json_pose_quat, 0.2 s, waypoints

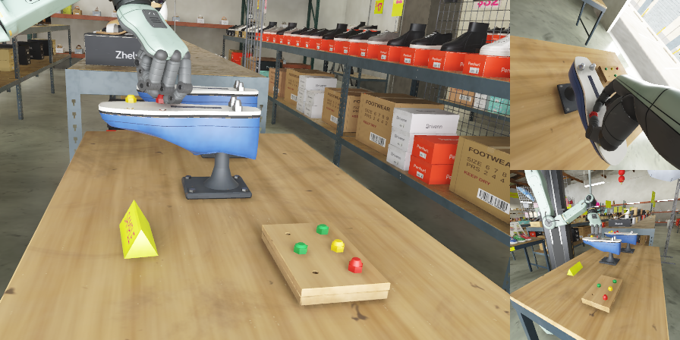R 145 414 160, -13 -4 -99, 94 30 -14, 3, tips 23 40 129, 25 71 131, 8 54 76, -13 51 67. Base. Camera 932 64 297, -77 56 -29, 57 82 6
{"arm": {"position": [0.145, 0.414, 0.160], "rotation": [0.041, -0.587, -0.807, 0.056], "gripper": 0.003, "thumb": [0.023, 0.040, 0.129], "index": [0.025, 0.071, 0.131], "middle": [0.008, 0.054, 0.076], "ring": [-0.013, 0.051, 0.067]}, "base": [0.000, 0.000, 0.000]}

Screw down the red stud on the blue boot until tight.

{"arm": {"position": [0.144, 0.415, 0.161], "rotation": [0.040, -0.586, -0.807, 0.057], "gripper": 0.000, "thumb": [0.023, 0.042, 0.128], "index": [0.025, 0.068, 0.130], "middle": [0.008, 0.053, 0.076]}}
